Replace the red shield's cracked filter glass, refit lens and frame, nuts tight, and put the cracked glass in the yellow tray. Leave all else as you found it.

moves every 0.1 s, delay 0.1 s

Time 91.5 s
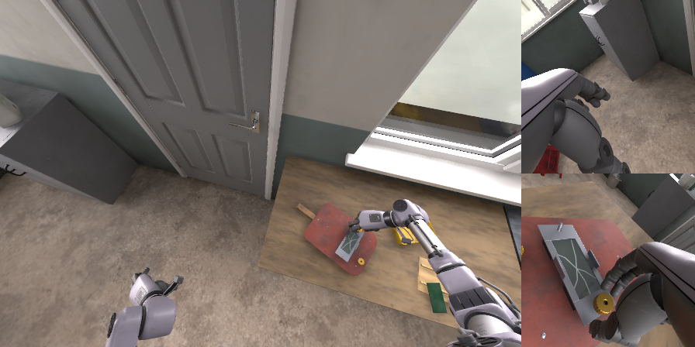C563 R612723296502600499402502519041t515519624i523575626m505575625r489540566l473538559e624630232 L416693245495599512592509462096t515512623i526395624m505394625r484394622l460398603e430637147 E485563

R500501499502550501500
R499500499501544501500
R498500500501540501500
R499499500502537500500
R499500500502536500500
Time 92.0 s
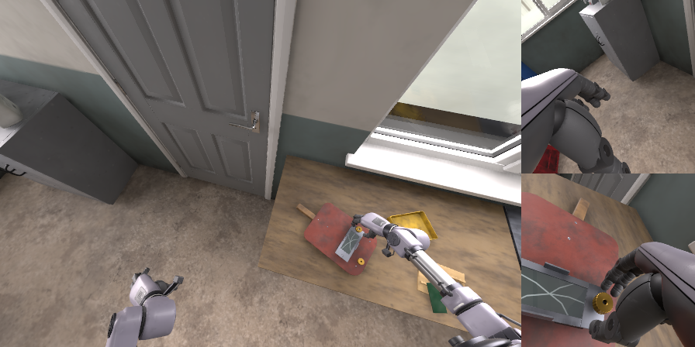C563 R613723296500600498448502585042t515518624i523575626m505575625r489540566l473538559e629625213 L416693245495599512592509462096t515512623i526395624m505394625r484394622l460398603e430637147 E485563

R498500500501535500500
R498500501501534499500
R499500500501537499500
R499501499501543499500
R499501500501548499500
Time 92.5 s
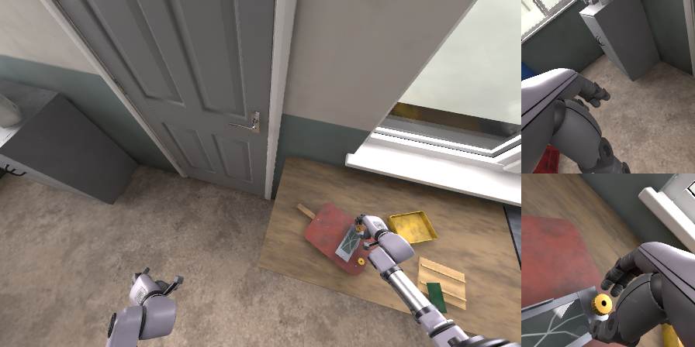C563 R613723295499600498511502599042t515518624i523575626m505575625r489540566l473538559e617634201 L416693245495599512592509462096t515512623i526395624m505394625r484394622l460398603e431637147 E485563

R499500501501552499500
R499500501501554499500
R499500501500556499500
R499500501500558499500
R499500501499556499500
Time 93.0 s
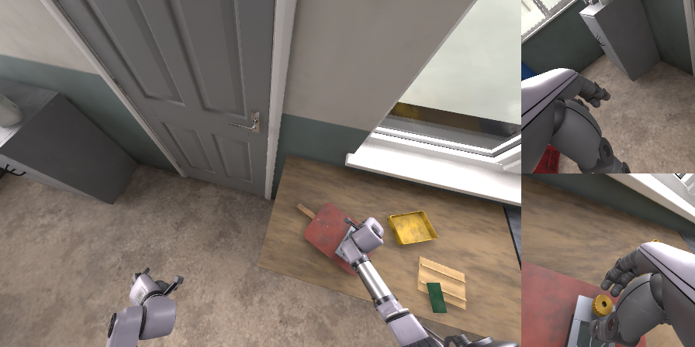C563 R612723296499600500588501548042t515518624i523575626m505575625r489540566l473538559e598646205 L416693245495599512592509462096t515512623i526395624m505394625r484394622l460398603e431637147 E485563

R500500500499557499500
R499500500499557499500
R499499500499557499500
R500499500499557500500
R501499500498554500500
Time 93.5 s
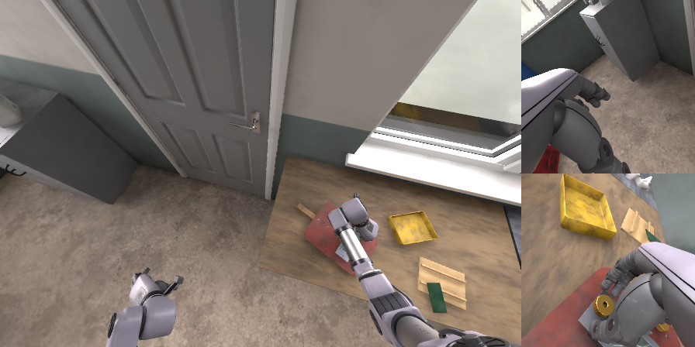C563 R612723296500600501586501450042t515518624i523575626m505575625r489540566l473538559e587651227 L416693245495599512592509462096t515512623i526395624m505394625r484394622l460398603e431637147 E485563

R500499500498536500500
R499499500499515500500
R499500499499503500500
hold
R500500501
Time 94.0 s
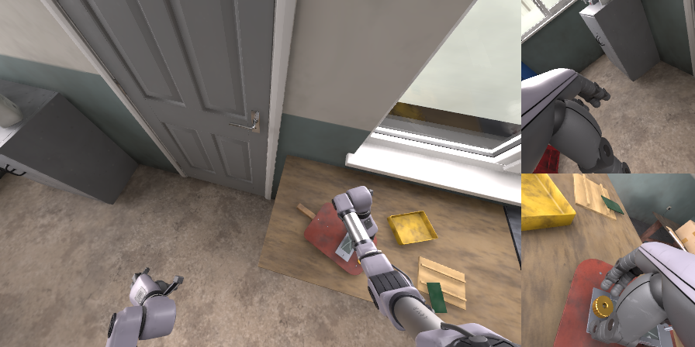C563 R612723296500600500558500418042t515518624i523575626m505575625r489540566l473538559e588649240 L416693244495599512592509462096t515512623i526395624m505394625r484394622l460398603e431637147 E485563

Rt500502500i500498500m500499500
Rt500505500i499494500m500495500
R500500500500501500500t500508500i499491500m500492500
R500501501500502500500t500510500i499489500m500489500
R499501501t500511500i499489500m500489500
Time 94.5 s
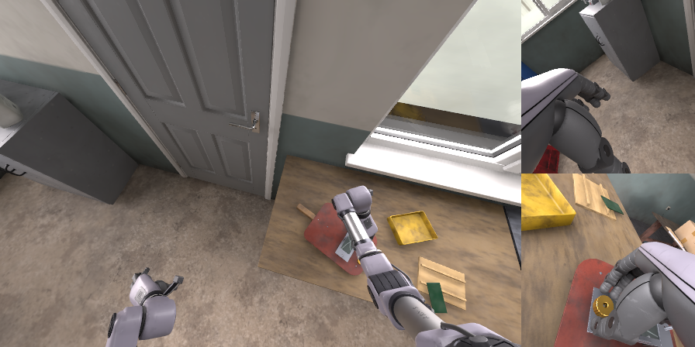C563 R612723296500600500557500418030t515524624i522568626m505569625r489540566l473538559e587649240 L416693245495599512592509462096t515512623i526395624m505394625r484394622l460398603e431637147 E485563

R499500501500501500500t500510500i499494500m500495500
R499500500500502501500t500500499i500497499m500499499
Rt501507498i500494498m500496498r500500499l500500499
R500501500500499500500t501515494i499489496m500492496r500500497l500500497
R500501500500480500500t502522493i499487496m500490496
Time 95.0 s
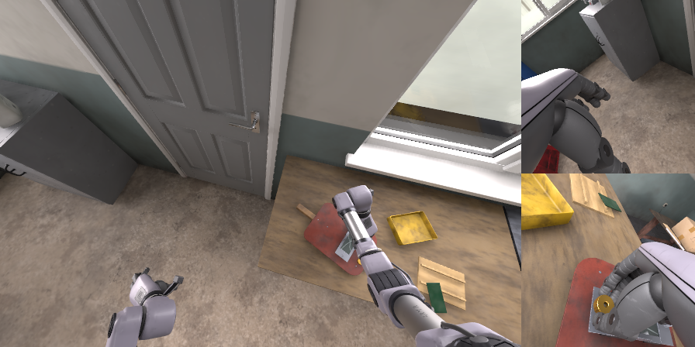C563 R612723296500600500555500416020t515528624i522563626m505563625r489540566l473538559e587648241 L416693245495599512592509462096t515512623i526395624m505394625r484394622l460398603e430637147 E485563

R499501500501458500500r500500497
R499502499501446500500i499487496m500490496r500500497l500500498
R500503499500443500500l500500498
R500503499500443500500r500500497l500500498
R499502499501444500500m500491497r500500497l500501498
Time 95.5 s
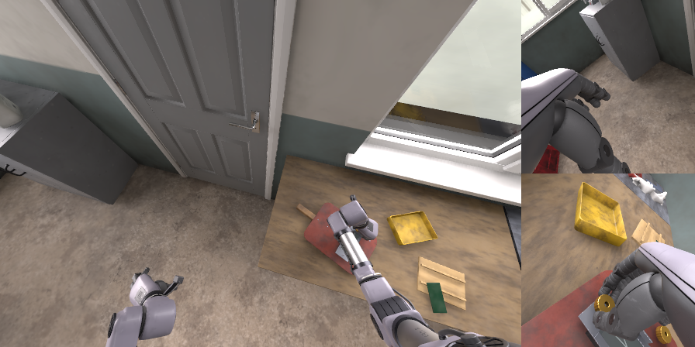C563 R612723296499600499598501481018t515529624i522562626m505562625r489540561l473538555e587651225 L416693245495599512592509462096t515512623i526395624m505394625r484394622l460398603e431637147 E485563

R499502498501443500500
R500502498501444500500r500501497l500501498
R500502498501442500500
R500502498501443500500
R500502498500446501500r500501499l500501499
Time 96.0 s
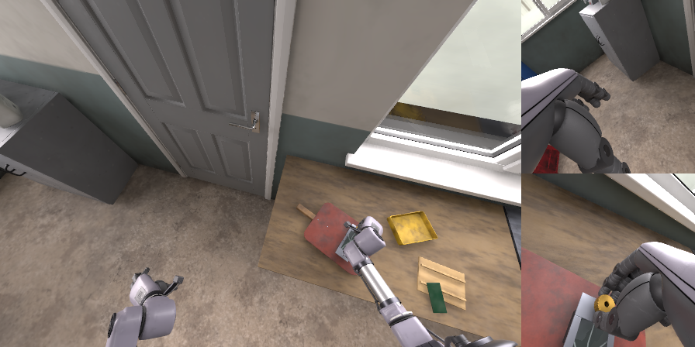C563 R612723296500600499566500575018t516529624i522562626m505561625r488541557l473539552e600645204 L416693245495599512592509462096t515512623i526395624m505394625r484394622l460398603e430637147 E485563

R500502498500449501500
R500502499501454501500
R501502499501459501500
R501502499500463500500
R501502499500465500500
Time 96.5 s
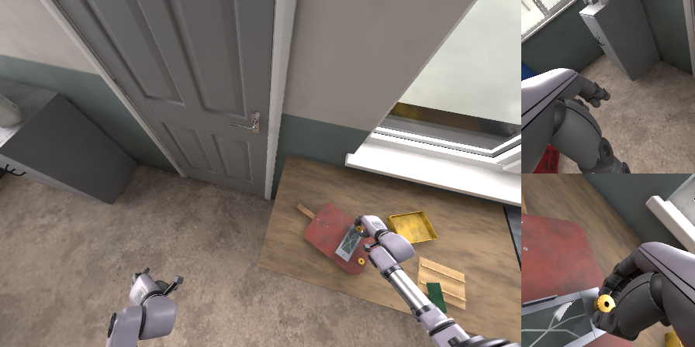C563 R612723296500600500488500599017t516529624i522562626m505561625r488542556l472540552e617634202 L416693245495599512592509462096t515512623i526395624m505394625r484394622l460398603e430637147 E485563

R501502499499465500500
R501502499499466500500
R501502499499465501500
R501502499499460501500
R501502499499454501500
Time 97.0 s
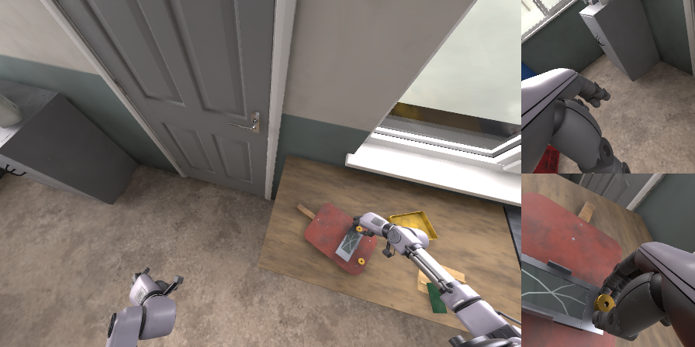C563 R612723296500600500431500572017t516529624i522562626m505561625r488542556l472540552e628626214 L416693245495599512592509462096t515512623i526395624m505394625r484394622l460398603e431637147 E485563

R501502499499450500500
R501501499499447500500t500521493m500493497r500501500l500501499
R501502499499443500500
R501502500499443500500
R500501500499443500500
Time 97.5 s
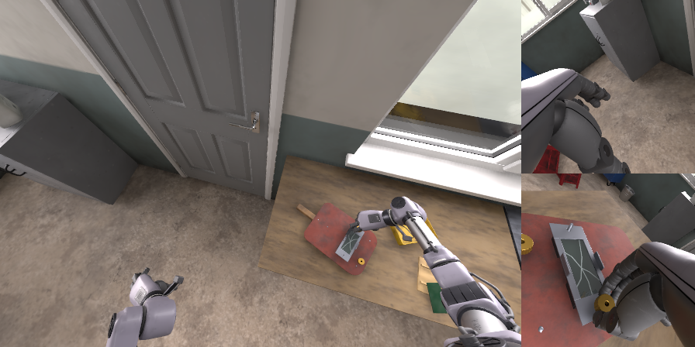C563 R612723296500600501401500486017t516530624i522563626m505561625r488543556l472541551e622631234 L416693245495599512592509462096t515512623i526395624m505394625r484394622l460398603e431637147 E485563

R500500500499443499500
R500500500499442499500
R499499500499444499500
R499497500499460499500
R499496500499482499500
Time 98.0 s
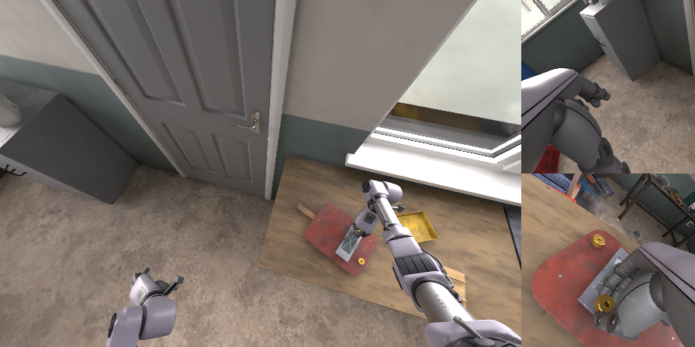C563 R612723296499600501459500409018t515530624i522563626m505562625r488543556l472541551e602639251 L416693245495599512592509462096t515512623i526395624m505394625r484394622l460398603e431637147 E485563

R501495500
R501496500
R500497499
hold
hold
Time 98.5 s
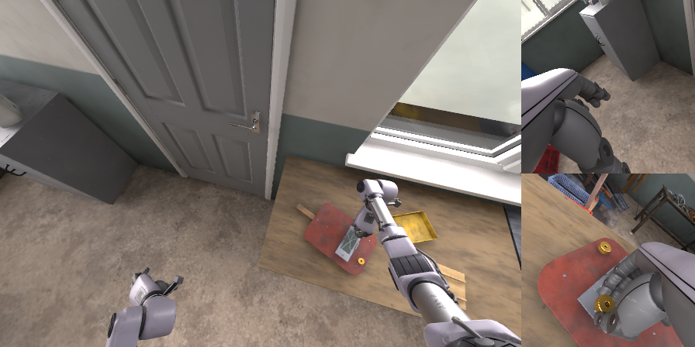C563 R612721296499600500467500406018t514530624i522562626m505562625r488543556l472541551e600641250 L416693245495599512592509462096t515512623i526395624m505394625r484394622l460398603e431637147 E485563

R500496500
R502493498
R508493487
R515496475
R519500468
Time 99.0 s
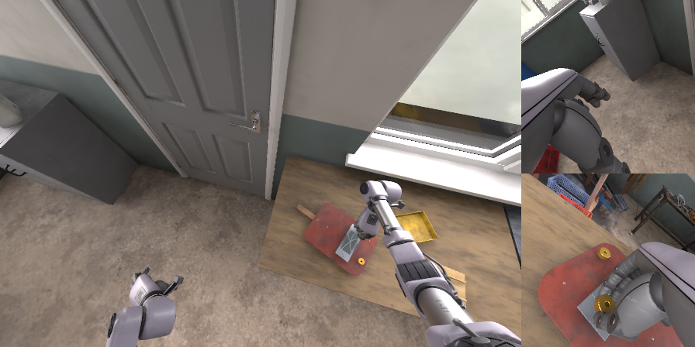C563 R614719292500600500467500406018t514530624i522562626m505562625r488543556l472541551e603640247 L416693245495599512592509462096t515512623i526395624m505394625r484394622l460398603e431637147 E485563

R519504469500500500500
R514508476
R510510483
R505512492
R502512497
